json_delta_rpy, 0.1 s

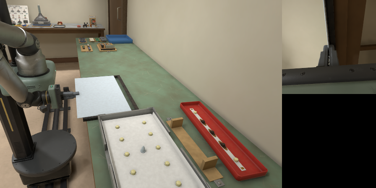R 259 -263 0, 100 -1 0, 0 0 -100, 2. Base. Camera 271 -1108 461, 32 81 -48, 94 -33 6

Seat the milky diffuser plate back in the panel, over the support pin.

{"arm": {"position": {"x": 0.2, "y": 0.4, "z": 7.3}, "grip": 0.00}}
